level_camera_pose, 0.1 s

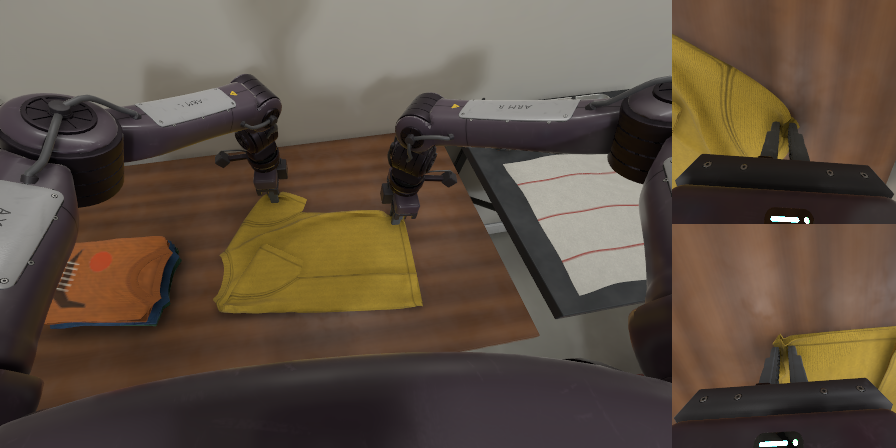R 144 617 402, 0 100 0, 7 0 -100, 12. L -157 617 467, 0 100 1, -7 -1 100, 12. Base. Camera 632, 0 85 53, 100 0 0
R536654350500600500507500400012 L461654367500600501493499600012 B500500500

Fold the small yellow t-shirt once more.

R536655349500600500507500400006 L461655366500600500493500600006
